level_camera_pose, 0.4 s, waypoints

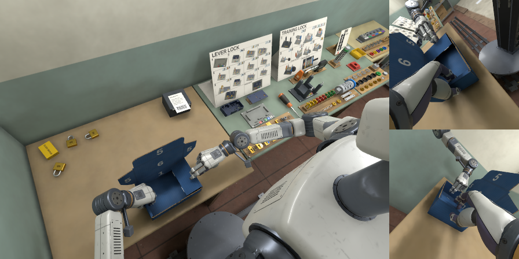R 128 870 323, -41 88 -24, -75 -47 -47, 28, tips 16 47 121, 20 99 125, 4 81 120, -9 38 59, -21 38 54. L -85 894 195, -1 100 0, -85 -1 -52, 10, tips 15 -34 126, 22 -59 127, 6 -58 127, -9 -38 57, -21 -38 55. Base. Camera 934, 10 84 53, 99 -12 0
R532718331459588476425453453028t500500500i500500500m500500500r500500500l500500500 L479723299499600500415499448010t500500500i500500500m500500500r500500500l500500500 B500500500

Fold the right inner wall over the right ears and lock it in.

R531720330467592479422461451034m499512499r500500501l501500501 L479724299500600500415500448000t499490497i500501499m500501499l500500501
